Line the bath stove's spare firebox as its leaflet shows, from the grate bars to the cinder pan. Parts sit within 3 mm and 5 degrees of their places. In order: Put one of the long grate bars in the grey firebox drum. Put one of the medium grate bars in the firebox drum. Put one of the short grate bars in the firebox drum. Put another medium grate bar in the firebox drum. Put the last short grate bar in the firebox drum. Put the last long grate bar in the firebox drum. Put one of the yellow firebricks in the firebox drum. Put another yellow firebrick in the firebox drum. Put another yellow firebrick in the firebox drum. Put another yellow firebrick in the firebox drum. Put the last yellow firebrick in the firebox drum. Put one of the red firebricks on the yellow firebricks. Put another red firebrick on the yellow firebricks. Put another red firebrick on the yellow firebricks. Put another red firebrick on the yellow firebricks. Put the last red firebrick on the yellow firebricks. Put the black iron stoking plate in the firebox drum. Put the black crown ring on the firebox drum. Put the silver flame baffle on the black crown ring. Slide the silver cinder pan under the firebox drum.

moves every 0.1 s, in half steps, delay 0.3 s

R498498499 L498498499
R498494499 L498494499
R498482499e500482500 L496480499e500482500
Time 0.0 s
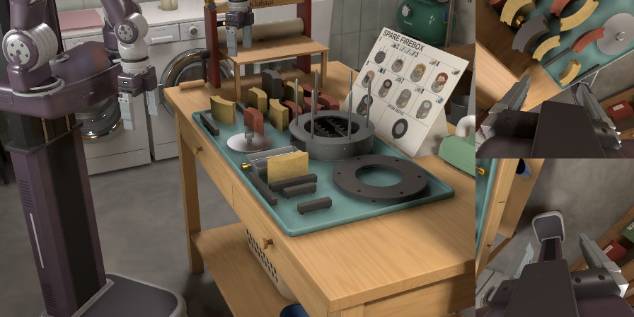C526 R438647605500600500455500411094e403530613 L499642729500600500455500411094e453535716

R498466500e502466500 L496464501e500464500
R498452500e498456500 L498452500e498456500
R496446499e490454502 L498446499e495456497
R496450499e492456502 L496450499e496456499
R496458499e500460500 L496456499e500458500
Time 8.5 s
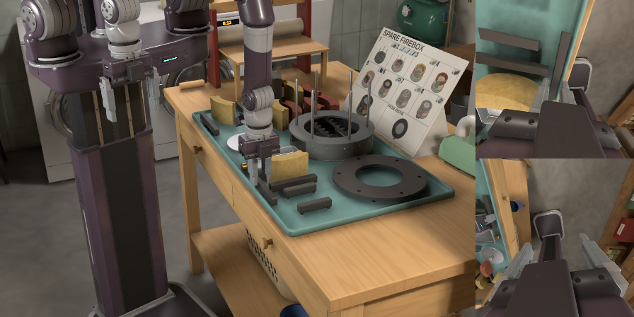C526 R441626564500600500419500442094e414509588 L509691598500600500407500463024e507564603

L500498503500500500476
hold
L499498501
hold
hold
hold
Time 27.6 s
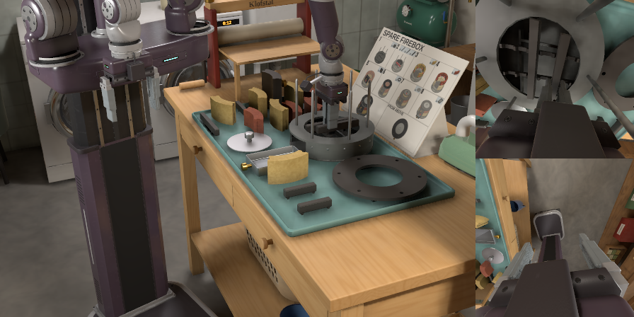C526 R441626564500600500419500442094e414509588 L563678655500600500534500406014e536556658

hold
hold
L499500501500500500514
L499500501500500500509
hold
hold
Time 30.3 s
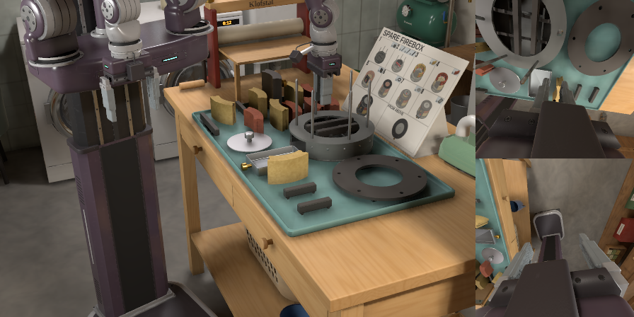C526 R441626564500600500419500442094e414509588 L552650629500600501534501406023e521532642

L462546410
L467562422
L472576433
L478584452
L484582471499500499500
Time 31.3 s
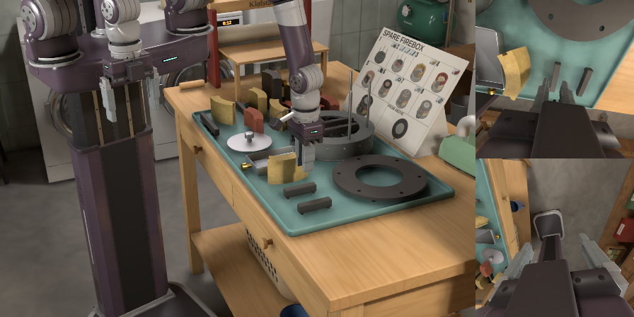C526 R441626564500600500419500442094e414509588 L538678591500600501534501406023e517558613

hold
hold
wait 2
L500500500
hold
L499498501
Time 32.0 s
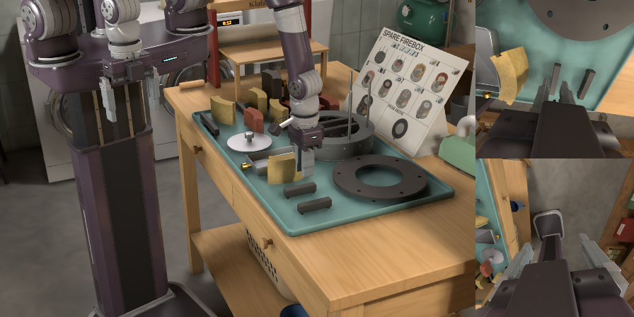C526 R441626564500600500419500442094e414509588 L538681591500600501534500406023e517561612

hold
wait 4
L510508505
L518520508499498501500
L518532508
L515538508
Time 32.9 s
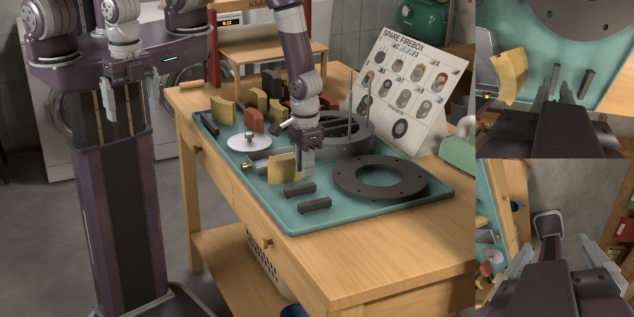C526 R441626564500600500419500442094e414509588 L538681591500600501534500406023e517561612

L507534505
L500526503
L499512501
hold
hold
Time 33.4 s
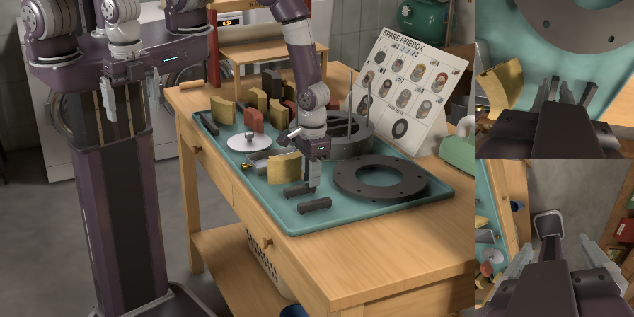C526 R441626564500600500419500442094e414509588 L542690593499600500535500406023e521570613

L497498500500500500476
hold
L499498501
hold
hold
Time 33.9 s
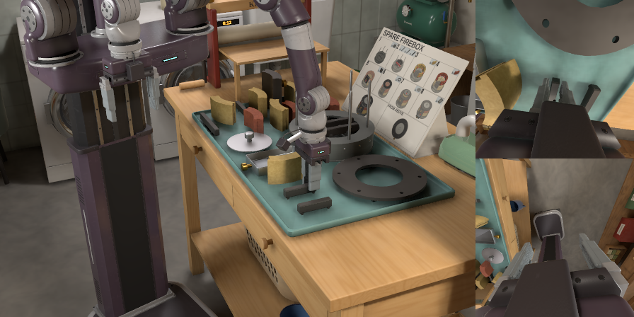C526 R441626564500600500419500442094e414509588 L542691593500600500535500406014e521571613

hold
L499488501
L499476501
L499456501
L497438500
L499430501
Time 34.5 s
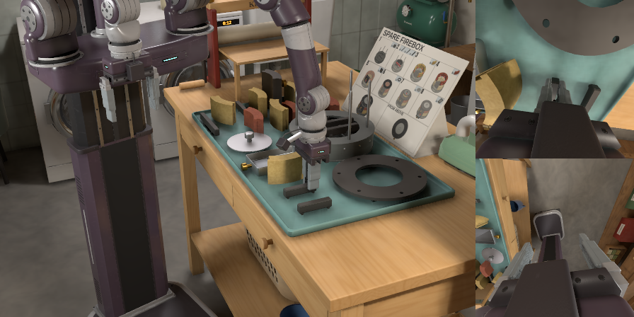C526 R441626564500600500419500442094e414509588 L542691593500600500535500406014e521571613

L498434504
L498450504
L499468501
L499484501
L499494501
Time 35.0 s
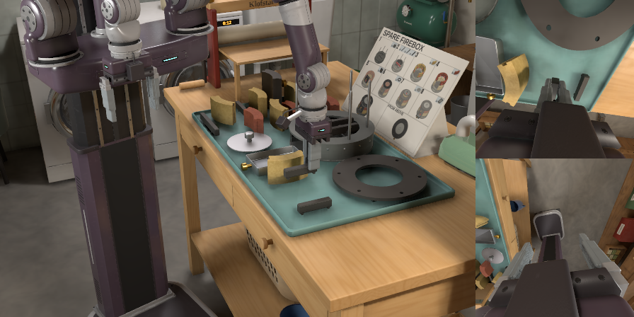C526 R441626564500600500419500442094e414509588 L542676593500600500535500406014e519557615

hold
hold
L499482501
L500466503
L500440508
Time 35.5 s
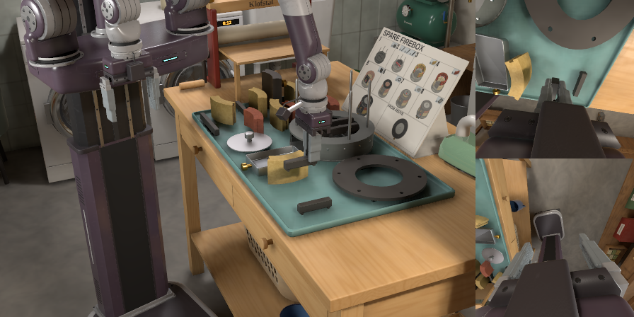C526 R441626564500600500419500442094e414509588 L542672593500600500535500406014e519554616

L502420517
L508408533
L510410550
L515420567
L522432580
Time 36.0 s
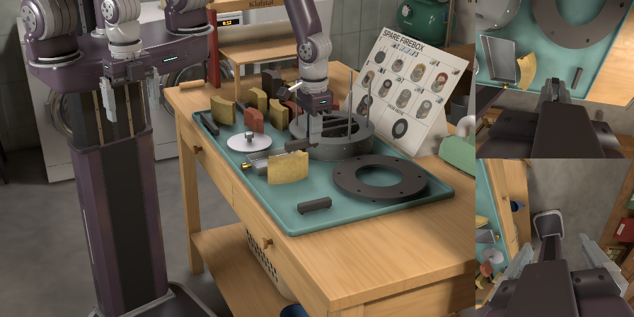C526 R441626564500600500419500442094e414509588 L543658596500600500535500406014e516544620

L525448590
L525462596
L526474600
L526482603501500499500
L525488605
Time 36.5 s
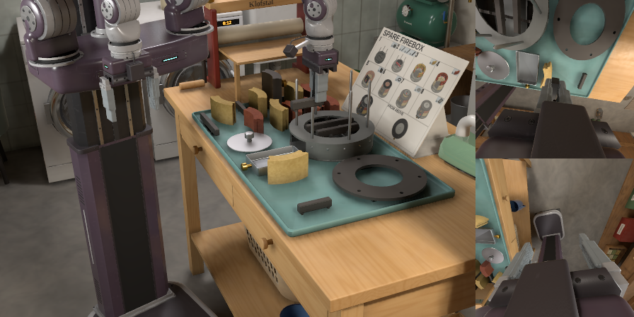C526 R441626564500600500419500442094e414509588 L549640616500600499535499406014e514527636

L525494605
L527502605
L527508605
L526516603
L526524600
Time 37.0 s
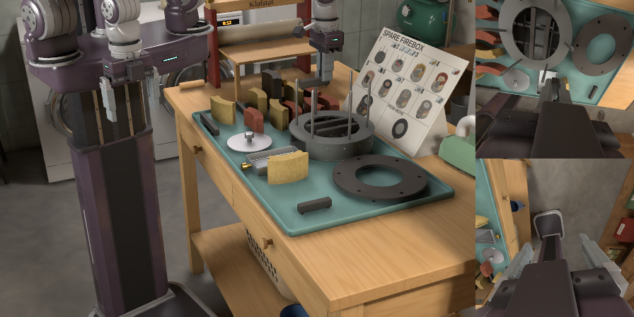C526 R441626564500600500419500442094e414509588 L557637644500600499535499406014e516524652

L522538596
L521550589
L516566574
L513580559
L507588537
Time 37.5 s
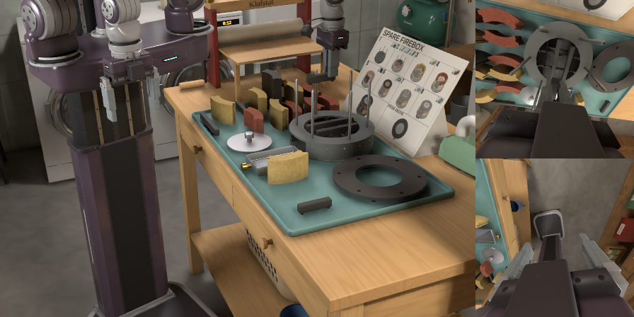C526 R441626564500600500419500442094e414509588 L564645671500600499535499406014e524530668

L502584520
L500562508
L497536503
L497516500
hold
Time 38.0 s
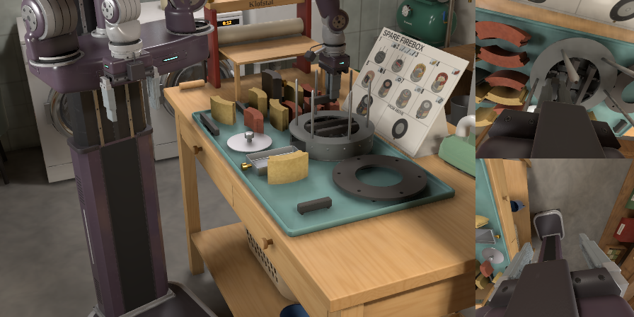C526 R441626564500600500419500442094e414509588 L568667683500600500535500406014e534548677

L497496500
hold
hold
hold
hold
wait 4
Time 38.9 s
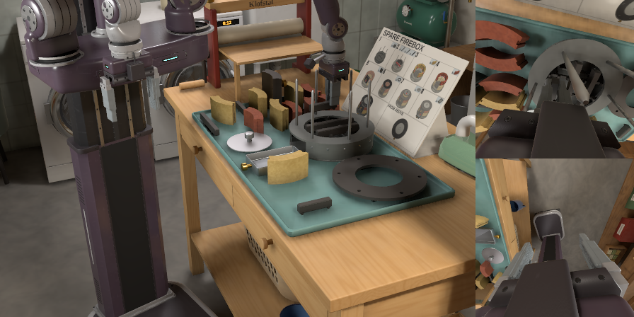C526 R441626564500600500419500442094e414509588 L568671683500600500535500406014e535552677

L496496501
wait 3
L497506500500502500500
L497516500
L497522500
L497526500
L497526500
L497522500
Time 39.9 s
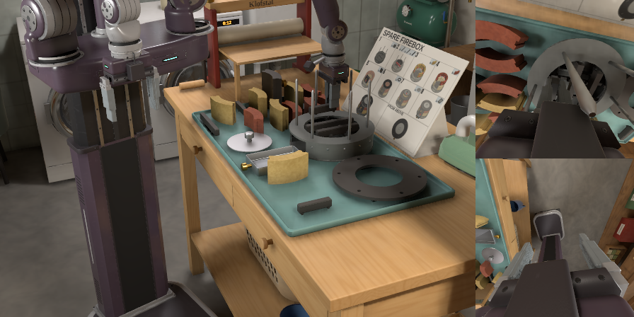C526 R441626564500600500419500442094e414509588 L568674683500600500534500406014e536554678

L497518500
L497514500
L497506500
L497500500
hold
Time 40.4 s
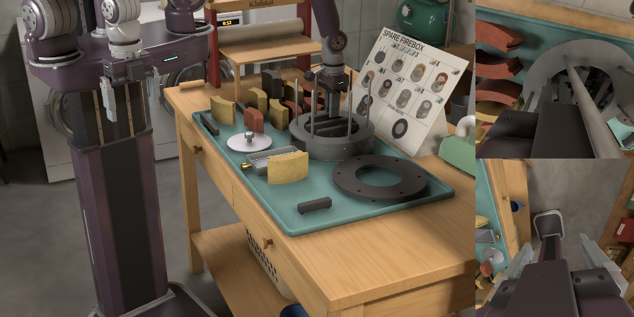C526 R441626564500600500419500442094e414509588 L568681683500600500534500406014e538560678

hold
L497500500500500500514
L497500500500500500509
hold
hold
hold
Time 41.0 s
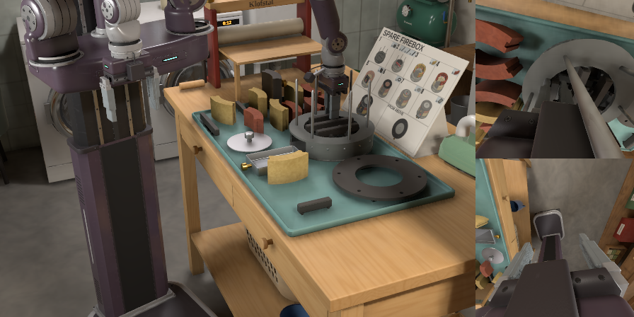C526 R441626564500600500419500442094e414509588 L568681683500600500534500406028e538562678

hold
L497482500
L497464500
L497438500
L497414500
L497398500
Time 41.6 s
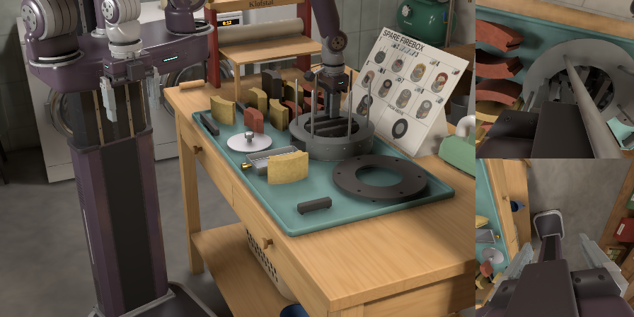C526 R441626564500600500419500442094e414509588 L568679683500600500534500406023e538561678

L497392500
L494390503499496501500
L485396511499490501500
L460414528500478500500
L433438545501468501500
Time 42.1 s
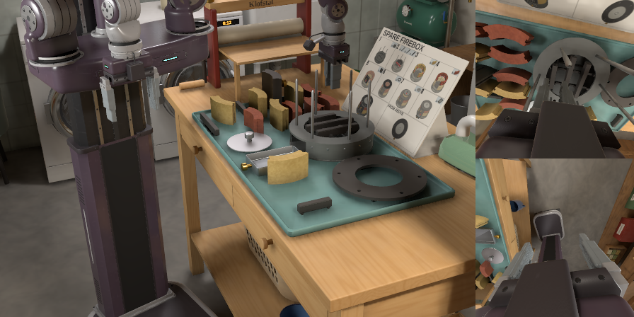C526 R441626564500600500419500442094e414509588 L567654682501600500535500406023e530541676

L414462554500460503500
L407478558499454501500
L406488561499448501500
L406496561500446503500
L405502559501444501500
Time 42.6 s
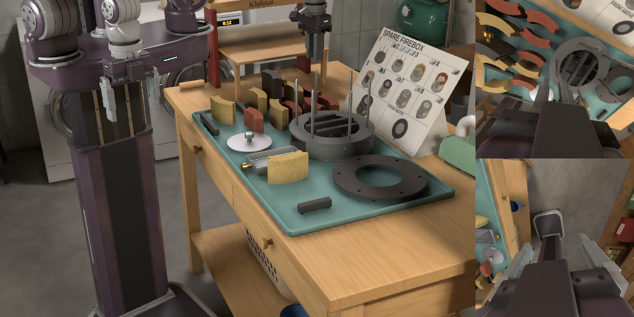C526 R441626564500600500419500442094e414509588 L552637692501600500559499419023e515524680

L405508559501440501500
L407514558501440501500
Re499500501 L407522558500440503500e471504551
L411534557500442503500
L418548553503446503500
